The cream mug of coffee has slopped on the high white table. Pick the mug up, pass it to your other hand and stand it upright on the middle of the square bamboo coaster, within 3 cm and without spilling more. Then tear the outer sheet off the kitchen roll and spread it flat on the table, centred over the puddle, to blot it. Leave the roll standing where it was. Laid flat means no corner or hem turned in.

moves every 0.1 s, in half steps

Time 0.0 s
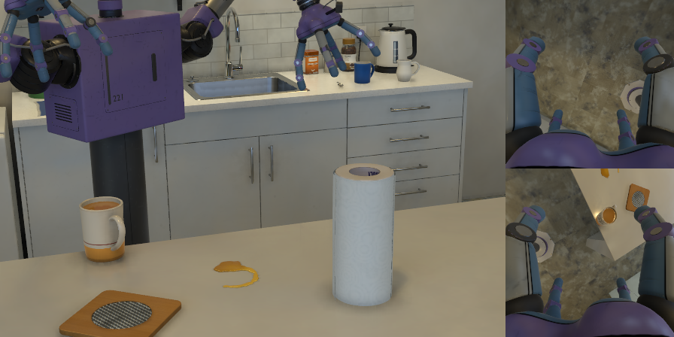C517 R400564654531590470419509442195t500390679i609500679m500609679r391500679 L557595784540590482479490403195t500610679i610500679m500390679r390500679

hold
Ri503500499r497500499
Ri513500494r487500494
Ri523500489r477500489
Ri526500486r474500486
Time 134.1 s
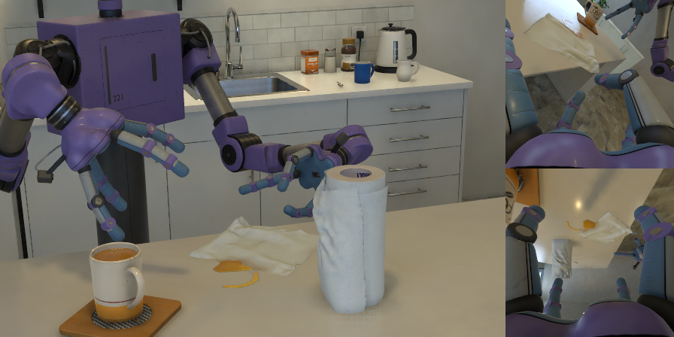C517 R449611585568573507544452576195t500390679i610500679m500609679r390500679 L515646661436521426476403494034t500526678i646500658m500473679r354500658

R416492474502510502500 L449530452489514508500
R418496471502510502500 L456524453491512508500
R431498473500508500500 L463522460493510507500
R444500479500506500500 L470518467495508505500
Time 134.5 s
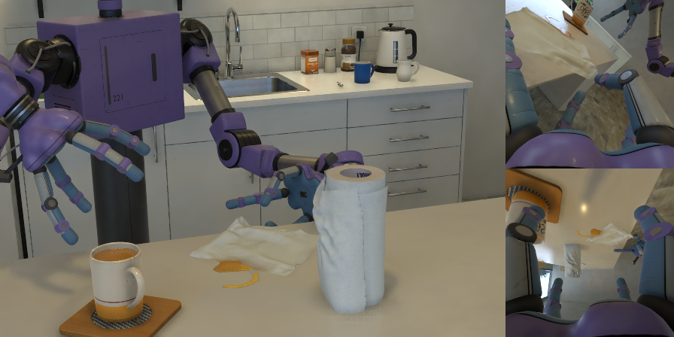C517 R433611579568573503549452573195t500390679i610500679m500609679r390500679 L505651651429512431481402503034t500526678i646500658m500473679r354500658

R461500486500504502500 L480512477496504503500
R476500490500504502500 L487506486498502500500
R491498495
hold
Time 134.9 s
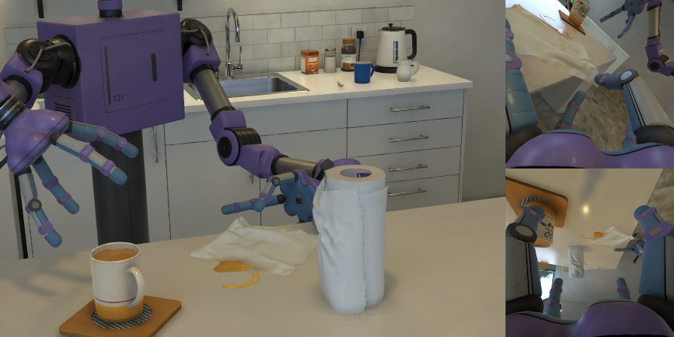C517 R428611577567574502551452571195t500390679i610500679m500609679r390500679 L503652649427510432482402505034t500526678i646500658m500473679r354500658

hold
hold
hold
hold
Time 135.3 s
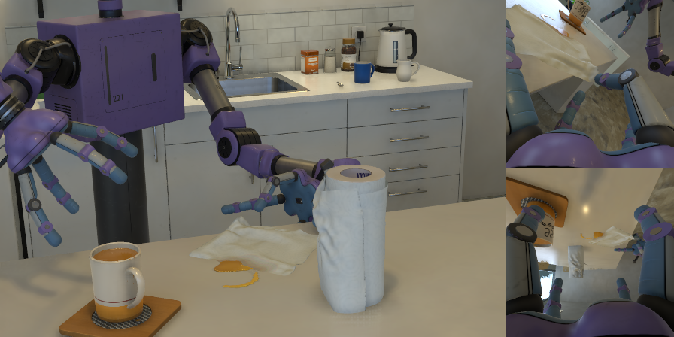C517 R428610577567574501551452572195t500390679i610500679m500609679r390500679 L503652649427511432481402504034t500526678i646500658m500473679r354500658

hold
hold
L500500502
hold
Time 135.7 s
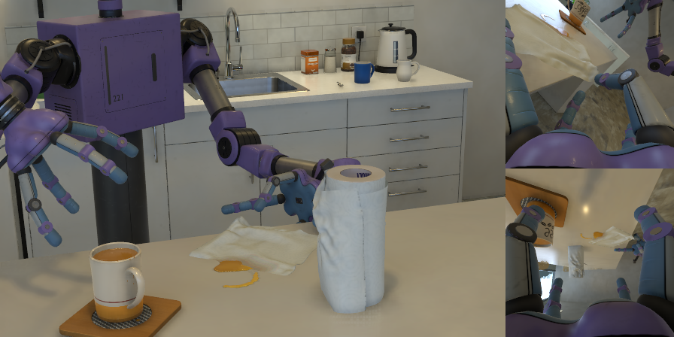C517 R428610577567574501551452572195t500390679i610500679m500609679r390500679 L503652649427511432481402504034t500526678i646500658m500473679r354500658

hold
hold
L497500494
L492500489
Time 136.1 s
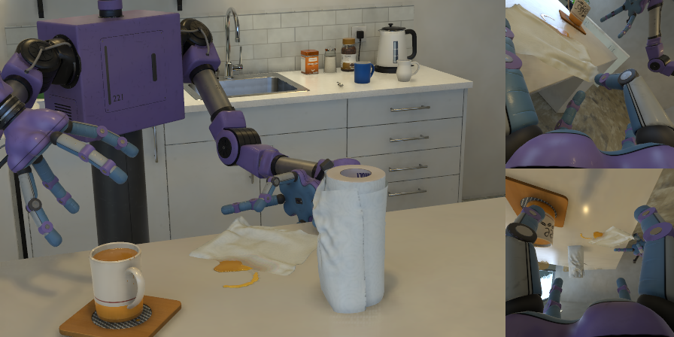C517 R428610577567574501551452572195t500390679i610500679m500609679r390500679 L503652648427511432481402504034t500526678i646500658m500473679r354500658

L483498483
L478498477
L478498475500500502500
L478498475
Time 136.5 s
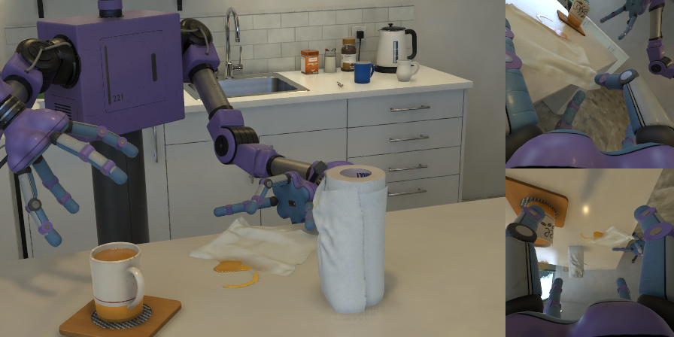C517 R428610577567574501551452572195t500390679i610500679m500609679r390500679 L498651644427510432482402504034t500526678i646500658m500473679r354500658

L480496479
L483494483
L488496488
L490496491
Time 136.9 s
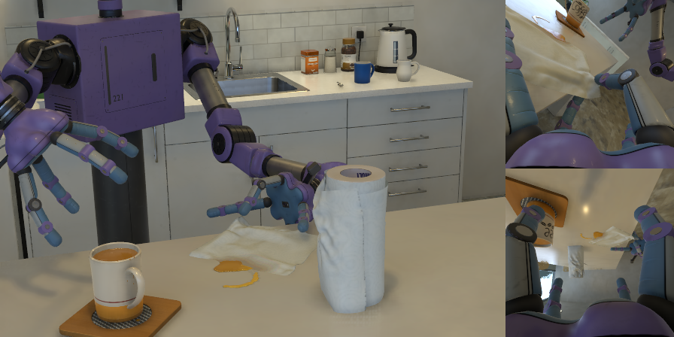C517 R428610577567574501551452572195t500390679i610500679m500609679r390500679 L495651640427510432482402504034t500526678i646500658m500473679r354500658

hold
hold
hold
Lt500496500m500505500
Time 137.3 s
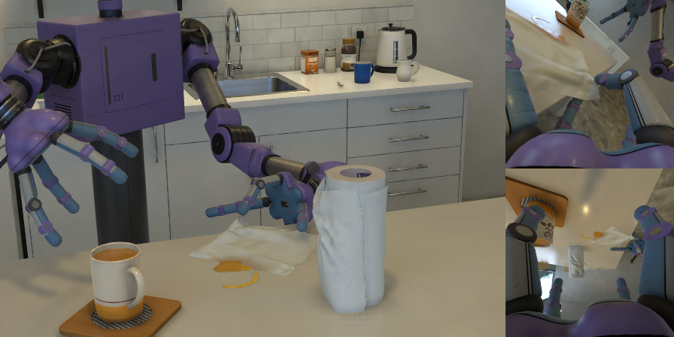C517 R428610577567574501551452572195t500390679i610500679m500609679r390500679 L495650640427510432482402504033t500526678i646500658m500473679r354500658

hold
Lt500496500
Lt500496500m500505500
Lt500496500m500505500
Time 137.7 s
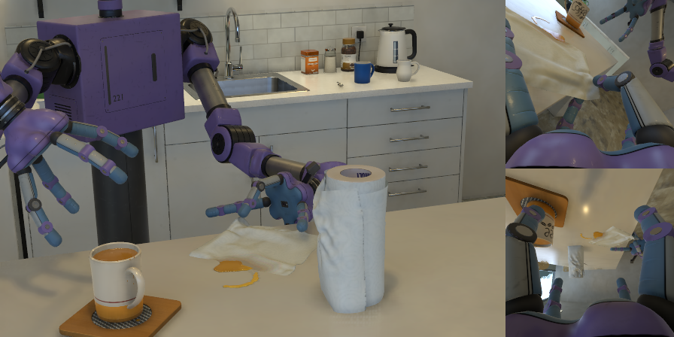C517 R428610577567574501551452572195t500390679i610500679m500609679r390500679 L495650640427510432482402504022t500521679i646500658m500479679r354500658

Lt500496500m500505500
Lt500496500m500505500
Lt500496500m500505500
Lt500496500m500505500
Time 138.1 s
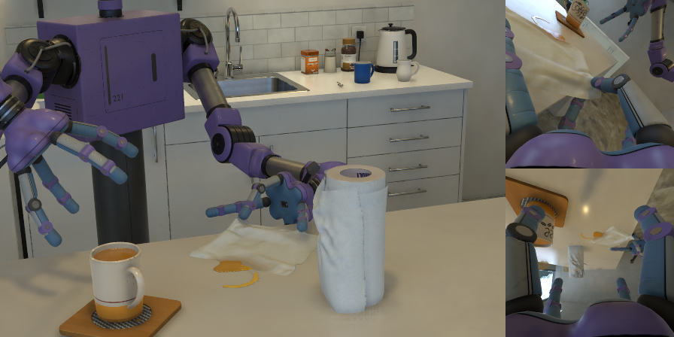C517 R428610577567574501551452572195t500390679i610500679m500609679r390500679 L495650640427510432482402504012t500516679i646500658m500485679r354500658

Lt500496500m500506499
Lt500496500m500506499
Lt500496500m500506500
Lt500496500m500505500
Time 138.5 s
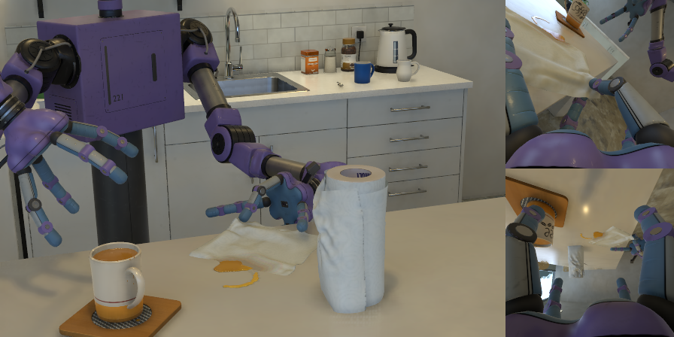C517 R428610577567574501551452572195t500390679i610500679m500609679r390500679 L495650640427510432482402504000t500511679i646500658m500491679r354500658

Lt500495500m500506502
Lt500495500m500507501
Lt500494499m500507499
Lt500492500
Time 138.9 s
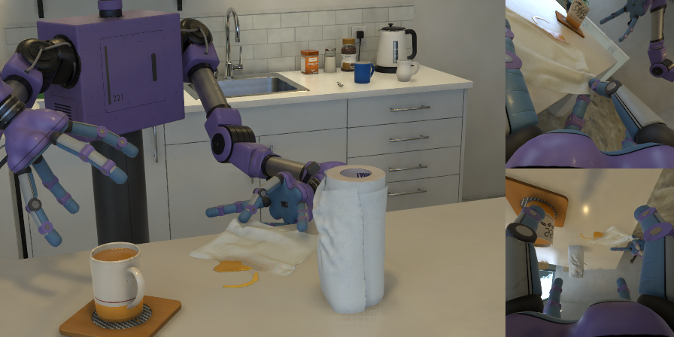C517 R428610577567574501551452572195t500390679i610500679m500609679r390500679 L495650640427510432482402504000t500510681i646500658m500492683r354500658

Lt500488496m500514493r501500501
Lt500479486i494500505m500532481r505500504
Lt500469476i492500506m500547466r507500506
Lt500466473i492500506m500551460r508500506
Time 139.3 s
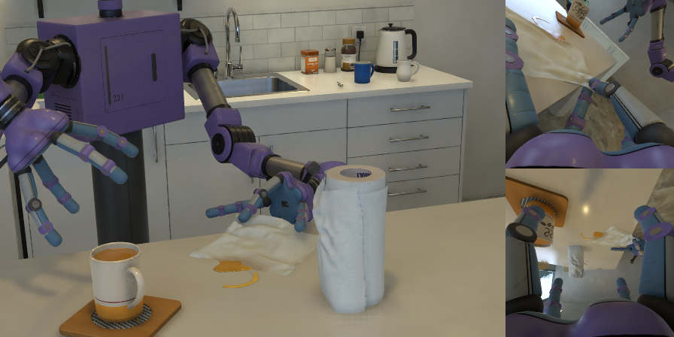C517 R428610577567574501551452572195t500390679i610500679m500609679r390500679 L495650640427510432482402504000t500511682i640500662m500496681r359500662

Lt500464474i492500506m500548462r508500506
Li492500506m500546463r508500506
Li492500505r508500505
Li492500505r508500505
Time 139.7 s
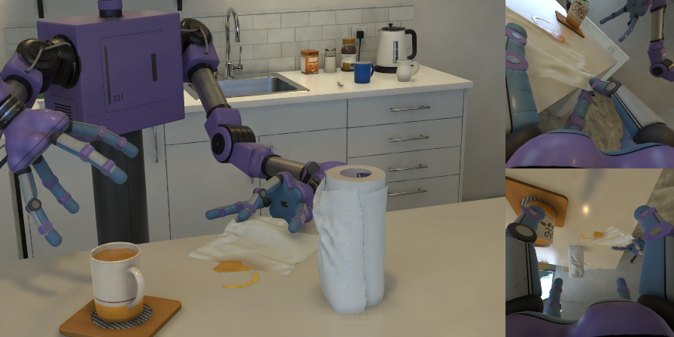C517 R428610577567574501551452572195t500390679i610500679m500609679r390500679 L495650640427510432482402504000t500513683i630500669m501498680r369500669

Li492500505r508500505
Li492500505r508500505
Li491500505r509500505
Li491500504r507500504
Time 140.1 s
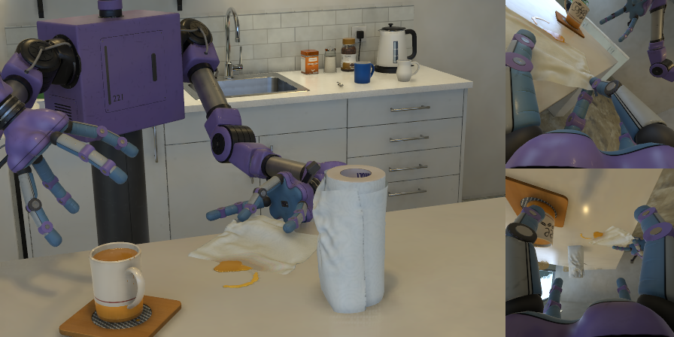C517 R428610577567574501551452572195t500390679i610500679m500609679r390500679 L495650640427510432482402504000t500513682i621500675m502498680r379500675

Lr505500502
Li496500502r504500502
hold
Lr502500501
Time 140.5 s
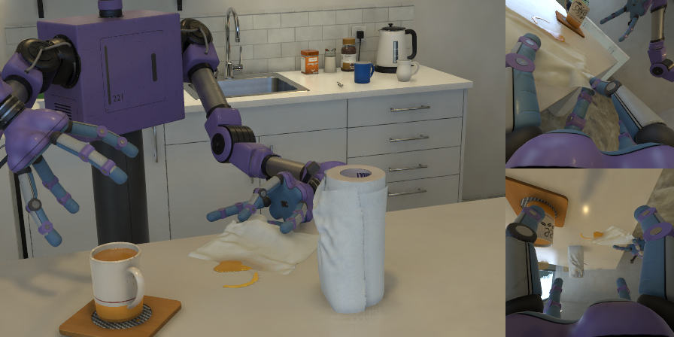C517 R428610577567574501551452572195t500390679i610500679m500609679r390500679 L495650640427510432482402504000t500513683i616500677m502498680r383500677

hold
hold
L500496498
L501488496
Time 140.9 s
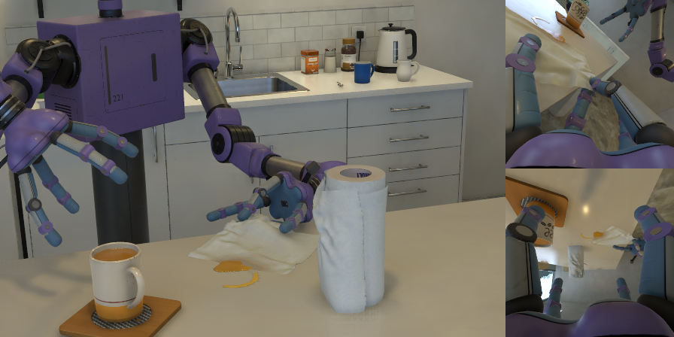C517 R428610577567574501551452572195t500390679i610500679m500609679r390500679 L495650640427510432482402504000t500513683i615500677m503498680r384500677

L501474492501502504500
L502462488
L503452483501500506500
L503442481501500508500
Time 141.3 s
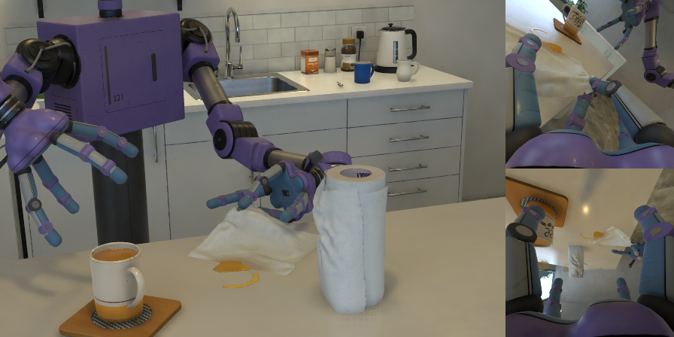C517 R428610577567574501551452572195t500390679i610500679m500609679r390500679 L495641637426508433486401504000t500513683i615500677m503499680r384500677

L503436481503500508500
L503434479503500508500
L503436481501500508500
L503436481501500508500
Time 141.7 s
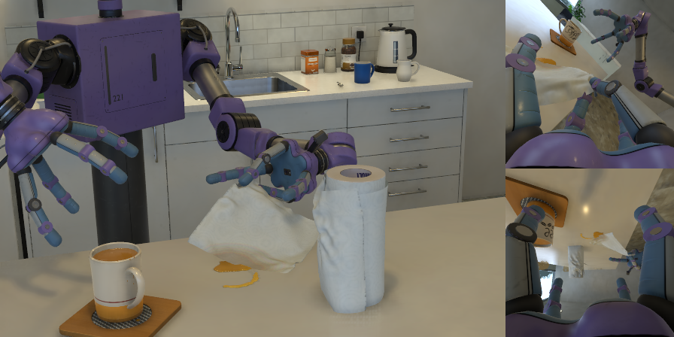C517 R428610577567574501551452572195t500390679i610500679m500609679r390500679 L496627633426505433492400502000t500513683i615500677m503499680r384500677

L501436484501500506500
L499436484501500504500
L498436486503500504500
L498436488503500504500
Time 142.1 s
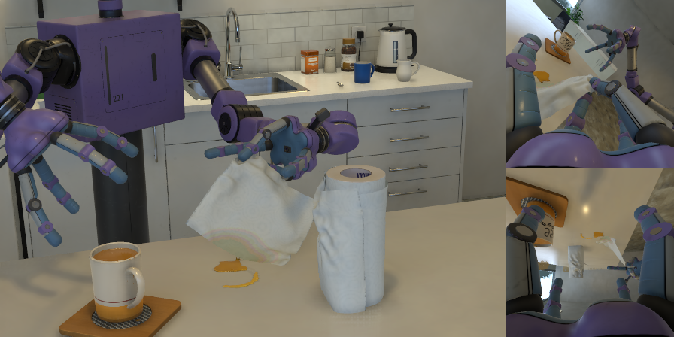C517 R428610577567574501551452572195t500390679i610500679m500609679r390500679 L496613629425504433495400500000t500513683i615500677m503499680r384500677

L498438490502500502500
L498438490502500502500
L495440493502500502500
L493444497
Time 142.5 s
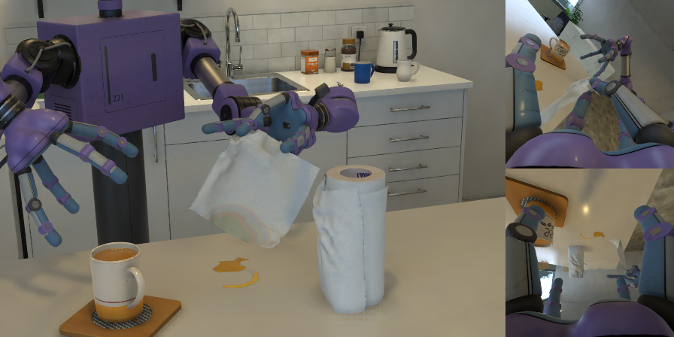C517 R428610577567574501551452572195t500390679i610500679m500609679r390500679 L495600627425504434496400498000t500513683i615500677m503499680r384500677

L491450506500502502500
L488454512500504502500
L485462517500506502500
L483464521500506502500
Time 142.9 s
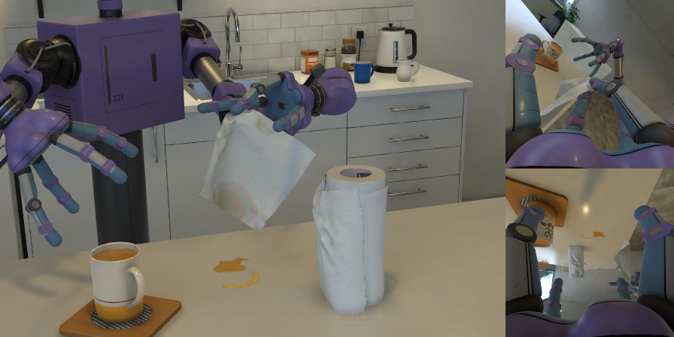C517 R428610577567574501551452572195t500390679i610500679m500609679r390500679 L492590630423504436497400498000t500513683i615500677m503499680r384500677

L484470525500506502500
L484470525500506500500
L485474521500506500500
L489480516500506500500
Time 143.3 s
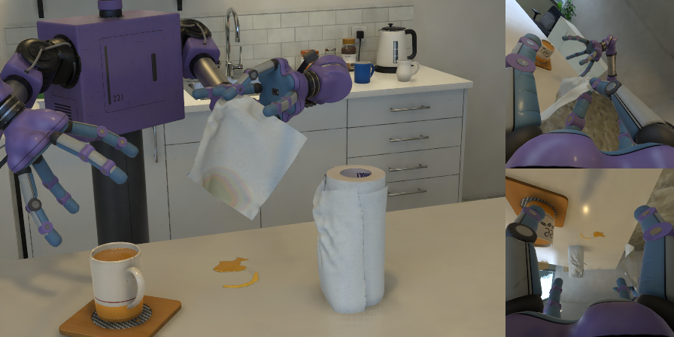C517 R428610577567574502551452572195t500390679i610500679m500609679r390500679 L489584635421504439497400498000t500513683i615500677m503499680r384500677

L494488511
L497492507
L496496503500502500500
L498498500
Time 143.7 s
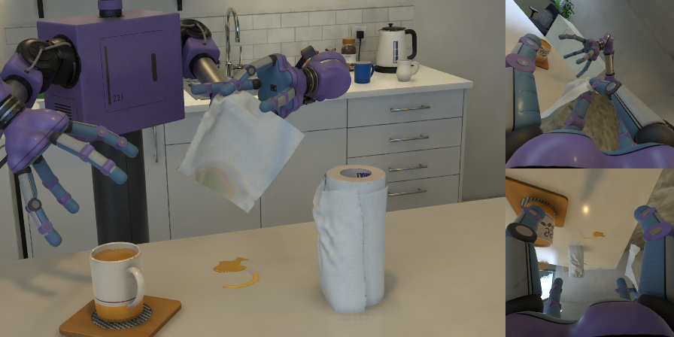C517 R428610577567574501551452572195t500390679i610500679m500609679r390500679 L488583637420504440497400498000t500513683i615500677m503499680r384500677

hold
hold
hold
hold
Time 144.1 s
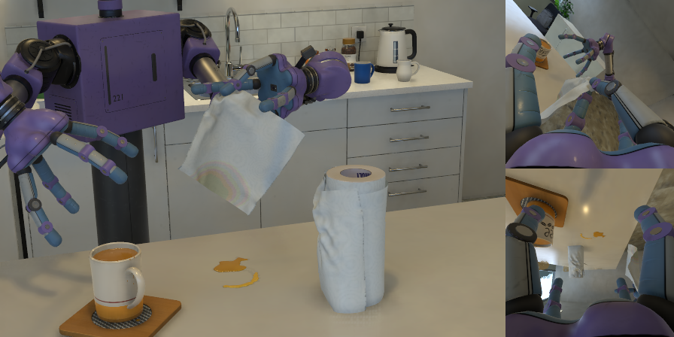C517 R428610577567574501551452572195t500390679i610500679m500609679r390500679 L488583637420504440497400498000t500513683i615500677m503499680r384500677

hold
hold
hold
hold
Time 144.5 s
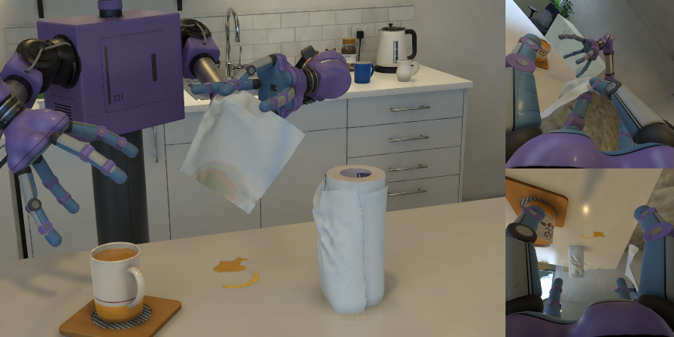C517 R428610577567574501551452572195t500390679i610500679m500609679r390500679 L488583637420504440497400498000t500513683i615500677m503499680r384500677

hold
hold
hold
Rt500497498i503500498m500504498r497500498
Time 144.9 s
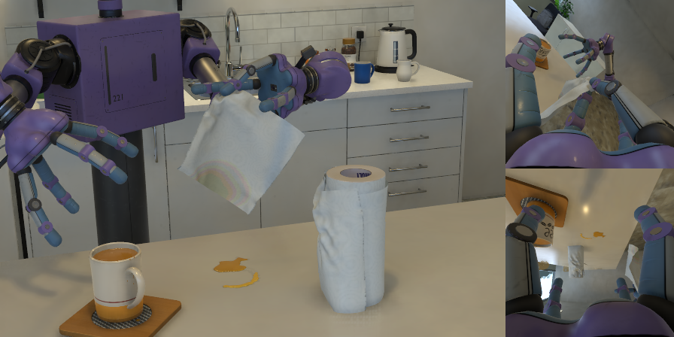C517 R428610577567574501551452572195t500390679i610500679m500609679r390500679 L488583637420504440497400498000t500513683i615500677m503499680r384500677

Rt500489493i512500494m500512494r488500494
Rt500480486i522500488m500522488r478500488
Rt500478483i525500485m500524485r476500485
Rt500483487i518500488m500518488r482500488
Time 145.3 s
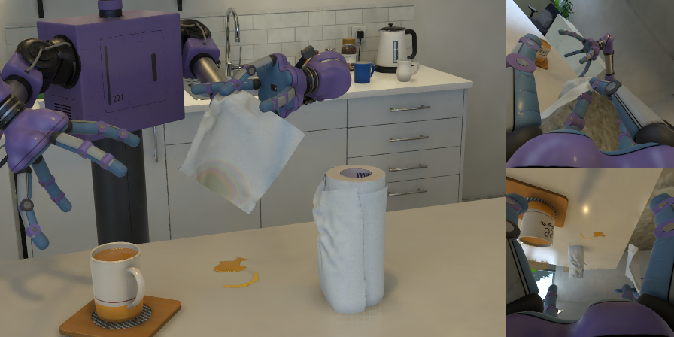C517 R428610577567574501551452572195t500368663i632500667m500632667r368500667 L488583637420504440497400498000t500513683i615500677m503499680r384500677

hold
Rt500498498
Rt500500499
Rt500498499i496500503m500501499r504500503
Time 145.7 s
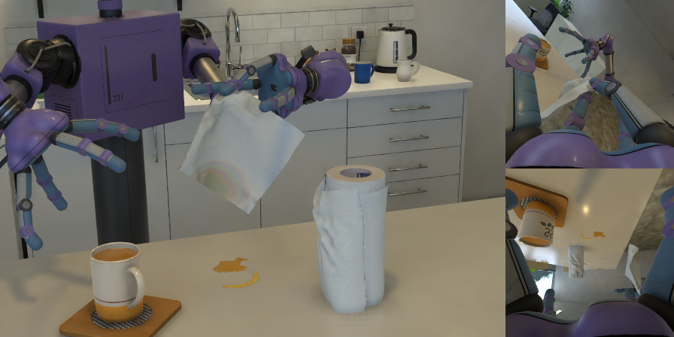C517 R428610577567574501551452572195t500363659i638500662m500637662r362500662 L488583637420504440497400498000t500513683i615500677m503499680r384500677

Rt500508507i488500508r512500508
Rt500523515i484500509r516500509
Rt500522515i484500509r516500509
Rt500524514i484500508r516500508
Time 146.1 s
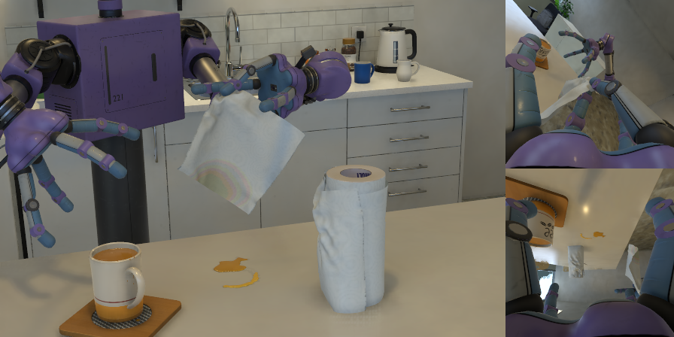C517 R428610577567574501551452572195t500383673i621500672m500638662r379500672 L488583637420504440497400498000t500513683i615500677m503499680r384500677

Rt500526511i483500507r517500507
Rt500526510i483500506r517500506
Rt500527508i483500506r517500506
Rt500527505i483500504r517500504
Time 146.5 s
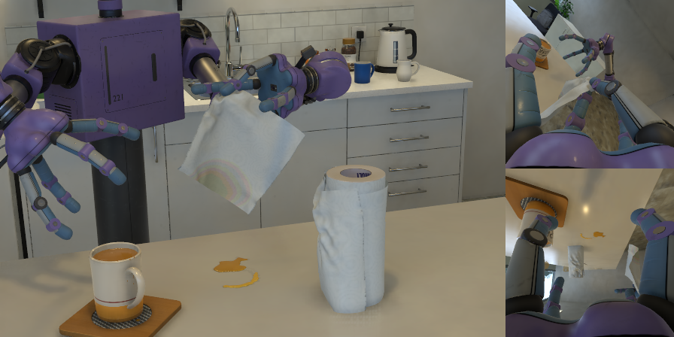C517 R428610577567574501551452572195t500416686i601500680m500638662r399500680 L488583637420504440497400498000t500513683i615500677m503499680r384500677

Rt500528503i484500504r516500504
Rt500528501i485500503r515500503
Rt500528499i488500503r512500503
Rt500527497i488500503r512500503
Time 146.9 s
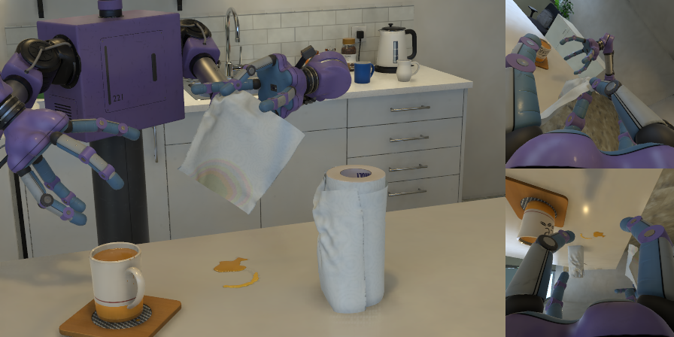C517 R428610577567574501551452572166t500452687i584500684m500638662r416500684 L488583637420504440497400498000t500513683i615500677m503499680r384500677

Rt500527494i488500502r512500502
R502502502498500498500t500525493i487500502r512500502 L500498500
R505502503495498495500t500521493i487500501r513500501 L500496500
R511504504492496489500t500512496i488500501r512500501 L500492500
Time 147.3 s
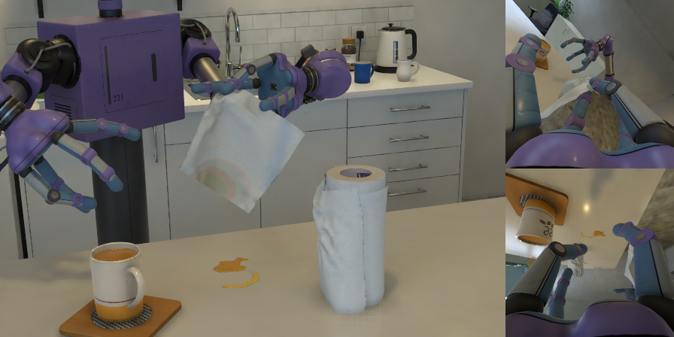C517 R429611577569572500549453573136t500482680i569500686m500638662r431500686 L488582637420504440497400498000t500513683i615500677m503499680r384500677

R517506505489496486500i488500501r512500501 L502486498
R522506509483496483500i488500501r512500501 L502482498
R526506510480496479500i488500500r512500500 L502478498
R528506511478496477500i487500499r513500499 L501472496
